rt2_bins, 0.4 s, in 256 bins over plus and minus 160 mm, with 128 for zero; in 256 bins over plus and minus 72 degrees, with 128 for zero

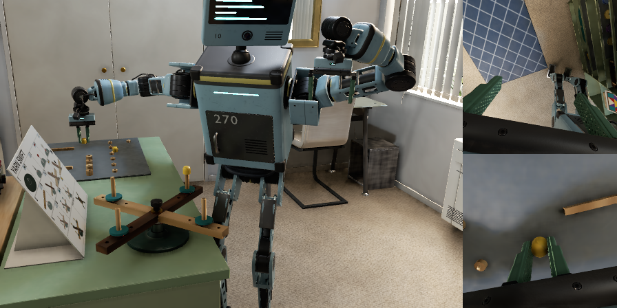R 18 -758 40, 0 -1 -100, 54 -84 0, 23. L 320 351 368, 0 -1 -100, 0 -100 1, 110. Base. Camera 1750 452 643, -91 -27 -31, -28 96 1

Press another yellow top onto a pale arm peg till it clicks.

0 162 157 148 128 128 128 226 128 128 128 128 128 128 0 128 128 128
